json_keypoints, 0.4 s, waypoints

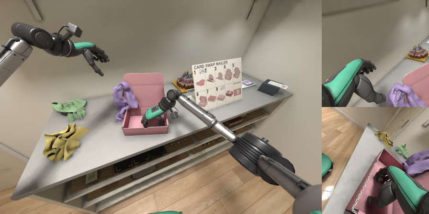R 530 -10 17, 1 1 -100, 0 100 1, 53, tips 15 13 124, 21 81 126, 4 81 125, -13 81 122, -28 83 109. L 665 199 306, 28 -35 -89, -94 8 -33, 78, tips 15 0 124, 21 -93 126, 4 -93 125, -12 -94 122, -27 -93 108. Base. Head -6 33. Camera 147 -9 491, 75 -8 -66, -10 -99 1
{"right": {"points": [528.1, -11.3, 137.5, 529.7, -46.9, 17.2, 529.7, 25.9, 17.7], "thumb": [14.5, 13.2, 124.4], "index": [20.8, 81.2, 125.7], "middle": [4.0, 80.9, 125.1], "ring": [-12.5, 80.9, 122.0], "little": [-27.8, 82.8, 109.1]}, "left": {"points": [631.2, 240.8, 413.2, 619.2, 203.1, 289.7, 711.5, 195.1, 322.2], "thumb": [15.0, 0.1, 124.4], "index": [21.0, -93.1, 125.5], "middle": [4.3, -93.1, 125.4], "ring": [-12.2, -94.0, 121.7], "little": [-27.5, -93.2, 107.7]}, "base": [0.0, 0.0, 0.000], "head": [-0.102, 0.579]}

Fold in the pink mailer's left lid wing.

{"right": {"points": [529.4, -12.2, 126.1, 530.8, -47.0, 6.2, 530.7, 22.5, 6.1], "thumb": [9.5, 16.1, 124.1], "index": [21.8, 81.2, 125.7], "middle": [4.1, 79.9, 125.0], "ring": [-12.5, 80.7, 122.0], "little": [-27.8, 82.9, 108.9]}, "left": {"points": [643.1, 231.6, 408.6, 628.5, 197.3, 287.7, 706.3, 190.6, 306.9], "thumb": [16.0, -16.9, 125.4], "index": [21.0, -85.1, 126.5], "middle": [4.3, -88.1, 125.4], "ring": [-12.2, -91.0, 121.7], "little": [-27.5, -92.2, 107.7]}, "base": [0.0, -0.1, 0.000], "head": [-0.099, 0.579]}
